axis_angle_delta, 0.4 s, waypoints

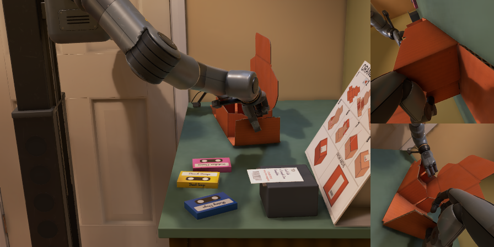R 525 -32 68, 33 19 -93, 21 94 27, 22, tips 17 17 108, 26 67 109, 6 44 75, -13 40 67. L 546 251 68, 95 12 -29, -15 98 -10, 0, tips 15 -37 108, 24 -50 108, 6 -45 64, -14 -43 56. Base. Camera 243 -1476 544, 4 95 -31, 100 -6 -4

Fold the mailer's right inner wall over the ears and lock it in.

right position: -0.1 -0.3 -0.4; rotation: -0.98 -0.17 -0.11 3.6; gripper: 1.8; thumb: 0.0 0.0 0.0; index: 0.0 -0.8 0.0; middle: 0.0 0.0 0.1; ring: 0.0 0.0 0.0
left position: -0.1 0.1 -1.1; rotation: 0.41 -0.91 0.03 1.5; thumb: 0.6 -1.6 -1.0; index: -0.1 1.4 -1.1; middle: 0.0 0.0 0.0; ring: 0.0 0.0 0.0
base: 0.0 0.0 0.0
